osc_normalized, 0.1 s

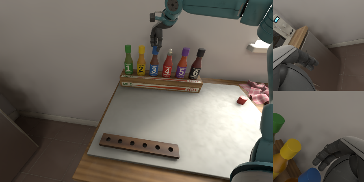R 629 -479 245, 5 -2 -100, 92 -40 5, 42, tips 15 18 125, 24 76 125, 7 75 126. L 402 398 323, 0 0 -100, -100 0 0, 96, tips 15 12 123, 21 -106 124, 4 -106 125. Base. Head -36 39. Camera 194 -50 446, 63 -45 -63, -58 -81 0

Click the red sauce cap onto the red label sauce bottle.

[-0.026, -0.004, 0.054, 0.001, -0.001, -0.029, 0.09, 0.000, 0.000, 0.000, 0.000, 0.000, 0.000, 0.000, 0.000, 0.000, 0.000, 0.000, 0.000, 0.000, 0.000, 0.000, -1.00, 0.000, 0.000, 0.000, 0.000, 0.000, 0.000, 0.000, 0.000, 0.000, 0.000, 0.000, 0.000, 0.000, 0.000]
